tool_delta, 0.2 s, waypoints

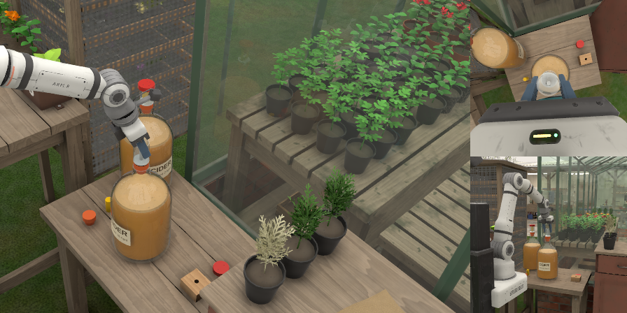R -137 985 1102, 28 94 19, 54 0 -84, 41. Camera 1369, 7 67 74, 99 -11 0

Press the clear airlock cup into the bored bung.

R497500509500500500483
